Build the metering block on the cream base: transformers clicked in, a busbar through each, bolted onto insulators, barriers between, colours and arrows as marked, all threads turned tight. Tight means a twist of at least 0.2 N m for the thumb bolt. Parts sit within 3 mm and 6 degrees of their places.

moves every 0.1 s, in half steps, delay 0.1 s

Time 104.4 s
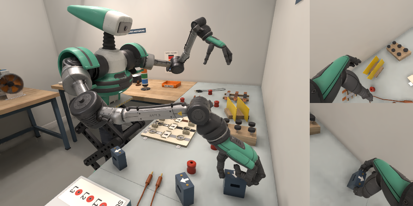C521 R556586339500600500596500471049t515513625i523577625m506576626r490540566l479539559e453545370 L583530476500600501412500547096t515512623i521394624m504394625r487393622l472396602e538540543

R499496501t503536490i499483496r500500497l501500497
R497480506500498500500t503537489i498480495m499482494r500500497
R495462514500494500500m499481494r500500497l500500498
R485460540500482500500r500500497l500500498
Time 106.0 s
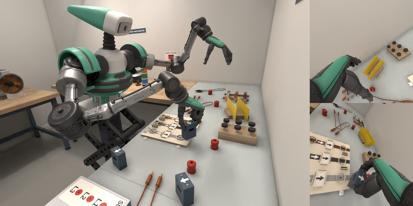C521 R533576401501600499582500557046t515516624i523576626m506577625r490541557l478542551e438552366 L583530475500600501412500547096t515512623i521394624m504394625r487393622l472396602e538540543

R455490619501450501500
R458498610501454501500
R463504596501460501500
R476518562503474500500
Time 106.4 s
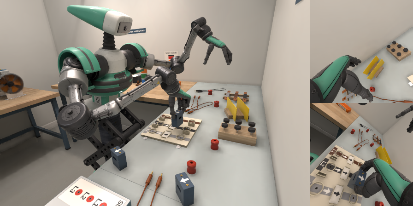C521 R524576424500600499557501582046t515516624i523576626m506577625r490543556l478542551e443554369 L583530476500600501412500547096t515512623i521394624m504394625r487393622l472396602e538540543

R489528528501488499500
R497522506500496500500
R499508501
hold
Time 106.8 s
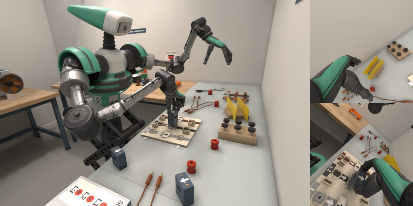C521 R521580433500600499547500588046t515516624i523576626m506577625r490543556l478542551e444557371 L583530476500600501412500547096t515512623i521394624m504394625r487393622l472396602e538540543

hold
R500498500
hold
R499506499
R499514499501502501500
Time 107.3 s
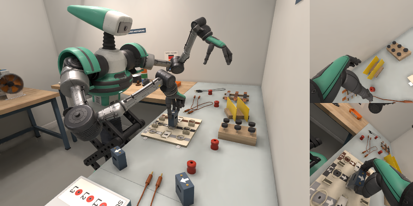C521 R522580433500600500547500588046t515516624i523576626m506577625r490543556l478542551e444557371 L583530476500600501412500547096t515512623i521394624m504394625r487393622l472396602e538540543

R499516499
R499512499
hold
R500502500
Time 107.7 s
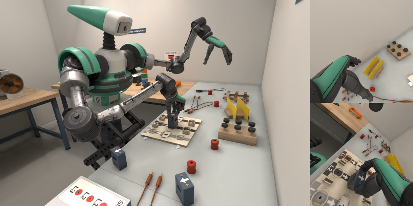C521 R521583432499600500547500588046t515516624i523576626m506577625r490543556l478542551e443558371 L583530476500600501412500547096t515512623i521394624m504394625r487393622l472396602e538540543

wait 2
R500502500t501528493i499485497m500486496
Rt500510499i500495499m500495499
Rt500499500i500501500m500501500
Rt500499500
Rt500499500i500502500m500502500
Rt500499500i500502500m500502500
